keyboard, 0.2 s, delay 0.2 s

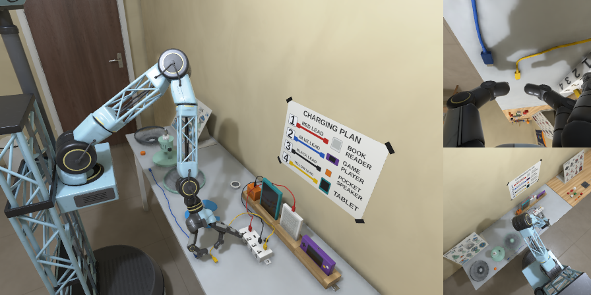R -20 894 689, 35 85 -39, 87 -14 48, 26, tips 0 -26 158, 30 124 157, 0 24 160, -30 125 157. Base. Camera 940, 1 52 86, 100 -2 0

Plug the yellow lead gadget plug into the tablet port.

> d8 f16 s7 q2
